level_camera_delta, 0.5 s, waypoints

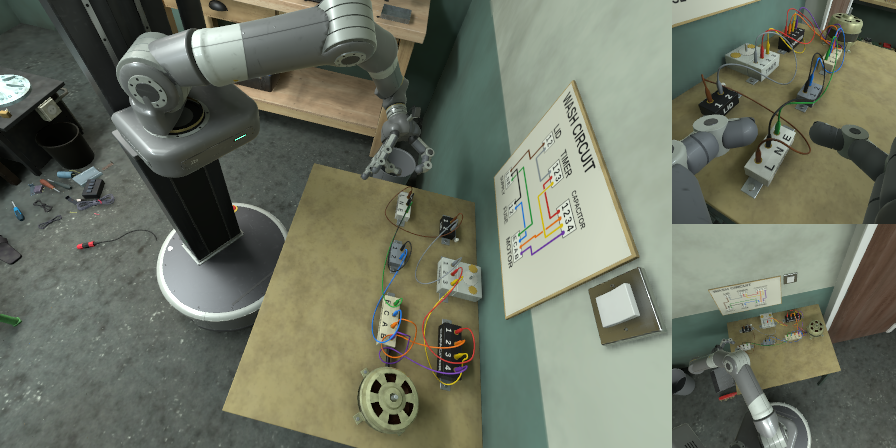R 278 633 594, 18 34 -92, -97 -7 -22, 45, tips 0 -36 158, 30 116 165, 0 33 160, -30 123 158. Base. Camera 760, 9 84 54, 99 -11 0

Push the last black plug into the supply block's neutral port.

R470487513500458500499t500500500i500509493m500500500r500502499 B500500500
